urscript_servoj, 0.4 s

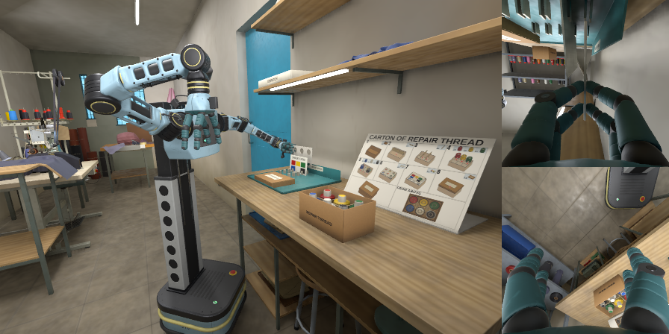R joints 30 114 -11 110 -63 101 104, 335 -440 296, 0 0 -100, 0 100 0, 112, tips 19 -66 131, 19 66 131, -19 66 131, -19 -66 131. L joints 88 91 -122 67 16 72 -27, 462 501 142, 68 -72 -14, 72 69 -5, 0, tips 19 6 131, 19 -7 131, -19 -7 131, -19 6 130. Torso joints 671. Base. Camera 675 -1027 354, -31 93 -20, 95 31 -5
servoj([0.5302, 1.9845, -0.2006, 1.9256, -1.1017, 1.7696, 1.8207]) # right
rq_move(0) # right
set_thumb([0.019, -0.066, 0.131]) # right
set_index([0.019, 0.066, 0.131]) # right
set_middle([-0.019, 0.066, 0.131]) # right
set_ring([-0.019, -0.066, 0.131]) # right
servoj([1.5444, 1.5874, -2.1366, 1.1715, 0.2751, 1.2632, -0.4791]) # left
rq_move(255) # left
set_thumb([0.019, 0.006, 0.131]) # left
set_index([0.019, -0.007, 0.131]) # left
set_middle([-0.019, -0.007, 0.131]) # left
set_ring([-0.019, 0.006, 0.130]) # left
set_torso([0.671])
set_base([0.000, 0.000, 0.0000])

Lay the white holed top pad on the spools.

servoj([0.5246, 1.9829, -0.1963, 1.9232, -1.1027, 1.7693, 1.8207]) # right
servoj([1.6119, 1.7686, -1.8787, 1.4328, -0.0062, 1.1105, -0.0508]) # left
rq_move(254) # left
set_thumb([0.019, -0.014, 0.119]) # left
set_index([0.019, 0.023, 0.111]) # left
set_middle([-0.019, 0.021, 0.112]) # left
set_ring([-0.019, -0.021, 0.112]) # left
set_base([0.000, 0.000, -0.0001])
